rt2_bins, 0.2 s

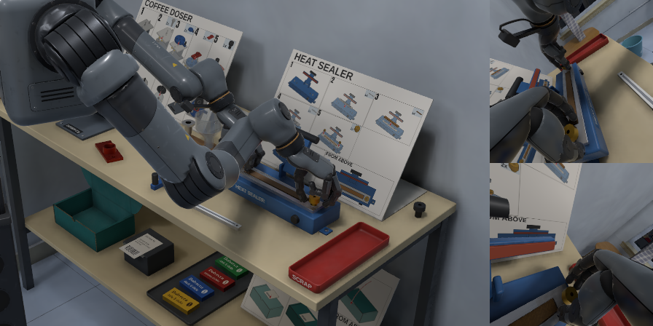R 594 -117 74, 0 1 -100, 81 -59 0, 36, tips 17 20 123, 26 73 125, 6 73 125, -13 40 66. L 504 97 73, 1 0 -100, -58 82 -1, 36, tips 17 -20 124, 26 -73 125, 6 -73 125, -13 -40 67. Base. Camera -170 -1378 1001, 37 79 -50, 91 -41 2

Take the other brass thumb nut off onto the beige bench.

0 128 128 128 129 127 83 159 128 128 128 128 128 128 128 128 128 128 128 128 128 129 128 129 129 84 158 128 128 128 128 128 128 128 128 128 128 128 128 128 128 128
